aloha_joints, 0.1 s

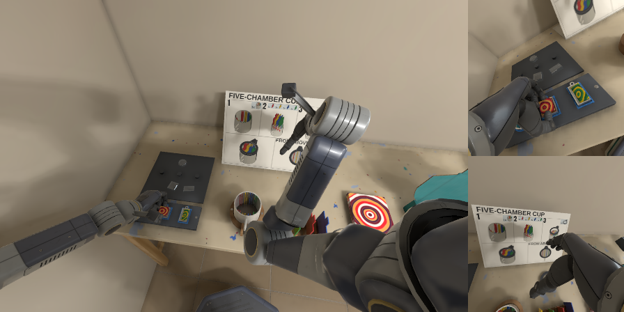R joints -25 36 41 126 -26 -107 20, 456 -281 1096, 27 25 -93, 64 -77 -2, 96, tips 15 -12 123, 21 106 124, 4 106 125, -13 107 122, -28 104 102. L joints 56 65 -124 90 38 -23 52, 468 145 821, -7 -20 -98, -94 35 0, 15, tips 17 -25 107, 17 -67 108, 6 -43 69, -10 -41 61, -22 -40 55. Torso joints 661. Base. Camera 107 -18 1517, 61 -16 -78, -25 -97 0
[0.974, 1.143, -2.169, 1.565, 0.667, -0.396, 0.901, 0.15, 0.017, -0.025, 0.107, 0.017, -0.067, 0.108, 0.006, -0.043, 0.069, -0.010, -0.041, 0.061, -0.022, -0.040, 0.055, -0.434, 0.623, 0.718, 2.194, -0.462, -1.873, 0.352, 1.00, 0.015, -0.012, 0.123, 0.021, 0.106, 0.124, 0.004, 0.106, 0.125, -0.013, 0.107, 0.122, -0.028, 0.104, 0.102, 0.661, 0.000, 0.000, 0.000]

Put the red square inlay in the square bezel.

[0.974, 1.143, -2.169, 1.565, 0.667, -0.396, 0.901, 0.12, 0.017, -0.027, 0.106, 0.017, -0.064, 0.107, 0.006, -0.043, 0.069, -0.010, -0.041, 0.062, -0.021, -0.040, 0.055, -0.434, 0.623, 0.718, 2.194, -0.462, -1.873, 0.352, 1.00, 0.015, -0.012, 0.123, 0.021, 0.106, 0.124, 0.004, 0.106, 0.125, -0.013, 0.107, 0.122, -0.028, 0.104, 0.102, 0.661, 0.000, 0.000, 0.000]
